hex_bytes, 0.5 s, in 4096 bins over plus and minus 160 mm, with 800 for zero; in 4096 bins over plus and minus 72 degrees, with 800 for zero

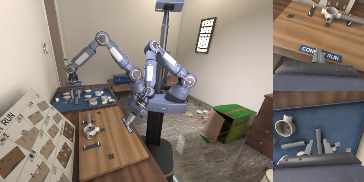R -464 415 891, 0 100 0, -91 0 -41, 33. L -35 442 608, -56 73 -39, -58 -1 82, 0. Base. Camera 478, 1 36 93, 100 -4 0

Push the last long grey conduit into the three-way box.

7FF813933800800800B32800800800800800800FF0800800800
